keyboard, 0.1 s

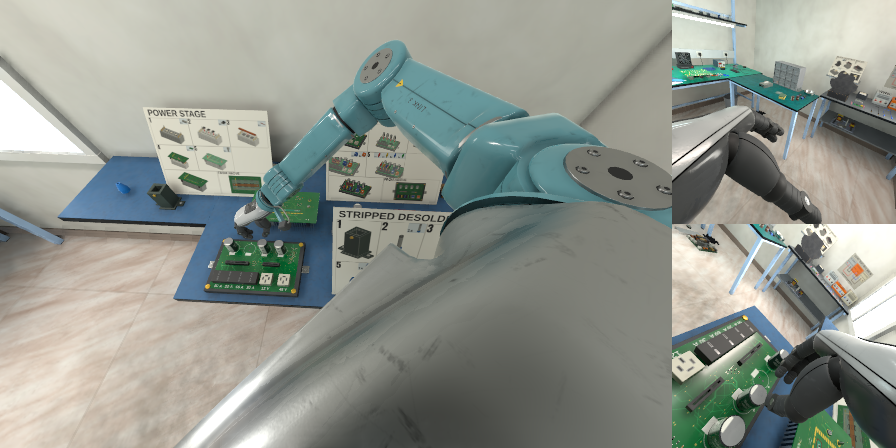R -228 557 339, -4 100 1, -100 -4 -6, 26, tips 16 28 123, 21 68 125, 4 70 125. L -478 263 0, -60 64 47, 62 0 79, 96, tips 15 12 123, 21 -106 124, 4 -106 125. Base. Head -44 56. Camera 1448, 0 83 56, 100 0 0

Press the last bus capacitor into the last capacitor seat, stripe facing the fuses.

R> r9 w15 e2 j6 z12
